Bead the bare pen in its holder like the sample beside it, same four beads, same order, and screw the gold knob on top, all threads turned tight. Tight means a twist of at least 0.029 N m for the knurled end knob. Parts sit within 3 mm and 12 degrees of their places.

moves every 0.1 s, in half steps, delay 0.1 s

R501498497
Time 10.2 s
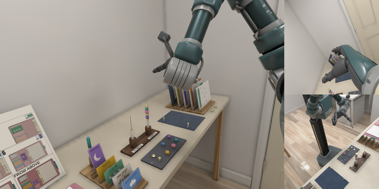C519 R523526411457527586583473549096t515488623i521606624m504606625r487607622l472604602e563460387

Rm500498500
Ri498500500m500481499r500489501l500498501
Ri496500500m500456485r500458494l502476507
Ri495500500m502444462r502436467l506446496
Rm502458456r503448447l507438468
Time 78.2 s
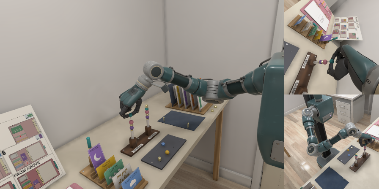C519 R482581419480595525422500437005t517532606i518560608m507544567r490541560l478541555e579567443

hold
hold
R503504496
R503510496
R503514496
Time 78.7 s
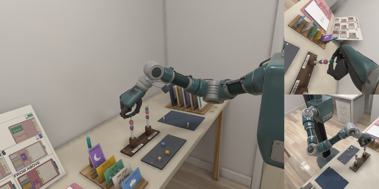C519 R482582419480595525422500437005t517532606i518560608m507544567r490541560l478541555e580568443

R501516497
R501514497
R501510497
hold
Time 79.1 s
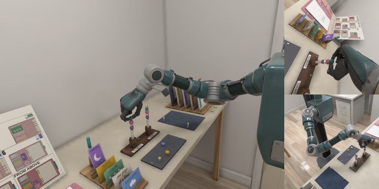C519 R482585419480595525422500437005t517532606i518560608m507544567r490541560l478541555e581569443

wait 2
Rt500501500i500498499
Rt500500499i500499500
Rt500499500i500501500
Rt500498500i500502500
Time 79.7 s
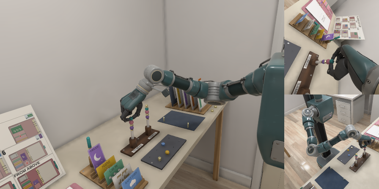C519 R482585419480595525422500437005t517532606i518561608m507544567r490541560l478541555e581569443

Rt500497500i500502500
Rt500497500i500503500
Rt500493501i499508500m500500503r500500502l500500502
Rm500500504r500499503l500499503
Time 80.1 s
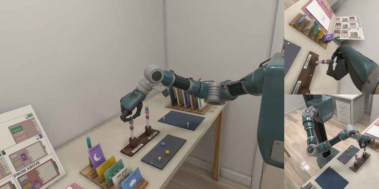C519 R482585419480595525422500437010t517529606i518564608m507544568r490541560l478541555e581569443

Rt500496500m500500505r500498503l501498503
Rm500500504r500499503l501499503
Rl500500502
Rr500500502
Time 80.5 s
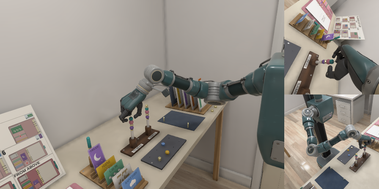C519 R482585419480595525422500437018t517524607i517570608m507544574r490540565l479539559e581569443

Rl500500501
Rr500500501
R501492497
R501482497
R502466495498502501500
R503450494497504499500
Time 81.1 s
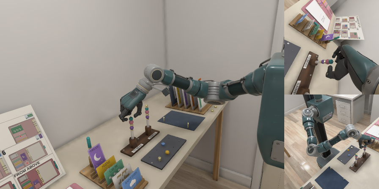C519 R482583419480595525422500437018t517524607i517570608m507544574r490540566l479539560e580568443

R508448489496510497500
R516462483492518498500
R520476478489522497500
R521480480488522495500
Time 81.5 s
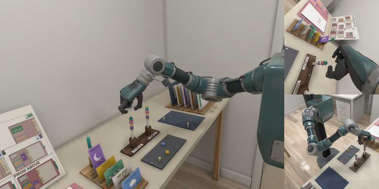C519 R484574416483596522416498445018t517524607i517570608m507544574r490540566l479539560e579565444

R517484482491518496500
R511490487494512497500
R507494492497506499500
hold
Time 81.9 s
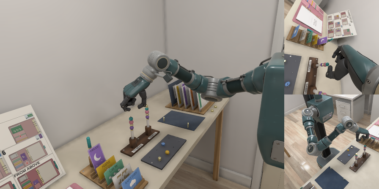C519 R488571413488598518411498455018t517524607i517570608m507544574r490540566l479539560e578565444

hold
hold
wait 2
Rt500498504i500504506m499500505
Rt501489513i501515514m499502521
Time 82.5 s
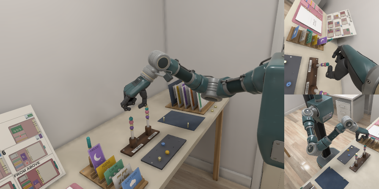C519 R488571413488598518411498455019t517523607i517571610m506544575r490540566l479539560e579565444

Rt502477517i503527516m498522542
Rt498470512i505528509m500555544
Rt499476504i506519502m501554529
Rt498487499m502536510
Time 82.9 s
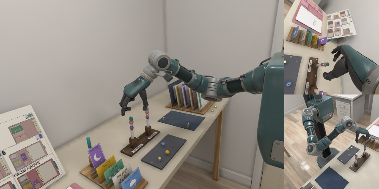C519 R488571413488598518411498455087t517494624i521603625m505588625r490540566l479539560e579565444

Rt498494499i502503500m501518501
Rm500509499
hold
hold
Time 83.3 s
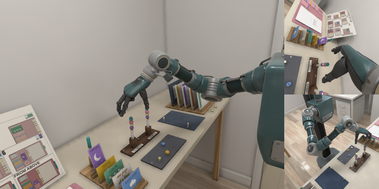C519 R488571413488598518411498455096t515488623i523604625m506606625r490540566l479539560e579565444

R508506489497504499500t500508502i500497501m500497500
R516514480495508498500t500513501i500492500m500491500
R532526467492516498500t500516501i500489500m500487500
R545536458488524495500t500512500i501490499m500488500
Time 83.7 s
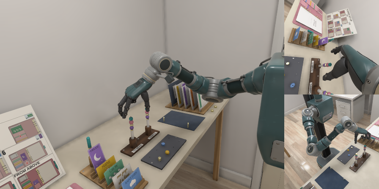C519 R491574410490598515408497461082t515500625i523595626m506598625r490540566l479539560e581567444

R554544448486528494500t500511500i501490500m500487500
R557550445486528494500t500513500i500487500m500488500e536534492
R555558446486528494500t500513500i500487500m500488500
R551564450486526496500t500511500i500488500m500488500
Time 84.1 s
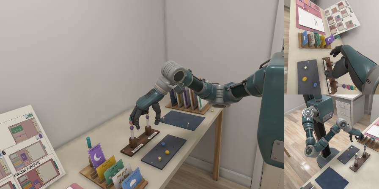C519 R503584399497600507402498481052t515515625i524581625m506583625r490540566l479539560e588575442

R540574460488520495500t500509500i500489500m500488500
R530578471491514496500t500499500i500499500m500499500
R519578481496510497500t501505499i500497500m500498500r500501498l500500498
R510570488499506498500t500502500i500497500m500497500r499500500l501500500
